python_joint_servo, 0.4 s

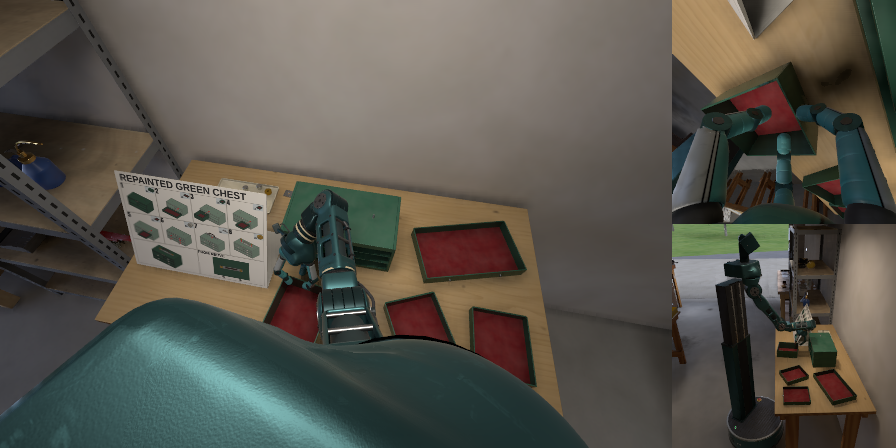R joints -46 27 61 49 -107 94, 269 332 93, -29 -14 -95, 80 -58 -16, 36, tips 0 -26 152, 23 13 152, -23 13 152. Torso joints 845. Base. Head 40 57. Camera 83 45 876, 41 35 -84, 64 -76 0
arm.servo_j([-0.801, 0.478, 1.066, 0.847, -1.876, 1.645])
arm.gripper.move(0.036)
arm.move_thumb(0.000, -0.026, 0.152)
arm.move_index(0.023, 0.013, 0.152)
arm.move_middle(-0.023, 0.013, 0.152)
torso.move(0.845)
base.move(0.000, 0.000, 0.000)
head.move(0.700, 1.001)

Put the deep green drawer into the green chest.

arm.servo_j([-0.766, 0.445, 1.103, 0.863, -1.851, 1.679])
arm.move_middle(-0.023, 0.014, 0.152)
base.move(0.000, 0.000, -0.001)
